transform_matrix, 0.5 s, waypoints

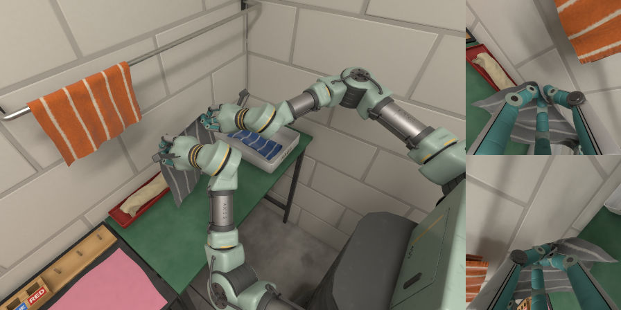R 737 -102 1131, 93 -1 -36, -36 0 -93, 6, tips 0 5 144, -14 7 137, -11 -7 144. L 740 78 1130, 93 0 -37, 37 0 93, 0, tips 0 8 148, 5 -4 147, -5 -5 148. Base. Camera 260 355 1625, 44 -54 -72, -79 -61 -3
right matrix: -0.008 -0.362 0.932 0.737 -1.000 0.004 -0.007 -0.102 -0.002 -0.932 -0.362 1.131; gripper: 0.006; thumb: 0.000 0.005 0.144; index: -0.014 0.007 0.137; middle: -0.011 -0.007 0.144
left matrix: 0.004 0.369 0.930 0.740 1.000 -0.004 -0.003 0.078 0.002 0.930 -0.369 1.130; gripper: 0.000; thumb: 0.000 0.008 0.148; index: 0.005 -0.004 0.147; middle: -0.005 -0.005 0.148
base: 0.000 0.000 0.000

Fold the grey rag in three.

right matrix: -0.008 -0.368 0.930 0.752 -1.000 0.006 -0.006 -0.105 -0.003 -0.930 -0.368 1.142; gripper: 0.046; thumb: 0.000 0.029 0.123; index: -0.027 -0.016 0.116; middle: 0.028 -0.016 0.111
left matrix: 0.004 0.381 0.925 0.754 1.000 -0.001 -0.003 0.075 0.000 0.925 -0.381 1.141; gripper: 0.052; thumb: 0.000 -0.028 0.121; index: -0.031 0.018 0.108; middle: 0.033 0.020 0.106
